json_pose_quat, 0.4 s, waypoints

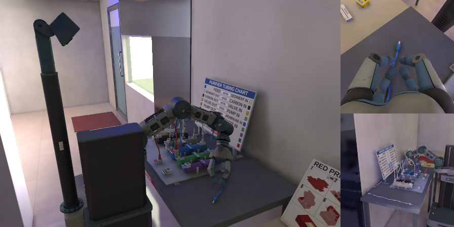R -139 -477 55, -46 42 -78, 89 17 -43, 23, tips 0 -21 157, 21 0 158, 0 21 157, -20 0 157. Base. Camera -972 126 728, 87 -38 -32, -40 -91 -2
{"arm": {"position": [-0.139, -0.477, 0.055], "rotation": [0.328, -0.643, -0.692, 0.003], "gripper": 0.023, "thumb": [0.000, -0.021, 0.157], "index": [0.021, 0.000, 0.158], "middle": [0.000, 0.021, 0.157], "ring": [-0.020, 0.000, 0.157]}, "base": [0.000, 0.000, 0.000]}

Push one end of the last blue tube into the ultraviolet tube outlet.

{"arm": {"position": [-0.166, -0.452, 0.046], "rotation": [0.327, -0.654, -0.682, 0.007], "index": [0.021, 0.000, 0.157], "ring": [-0.021, 0.000, 0.157]}}
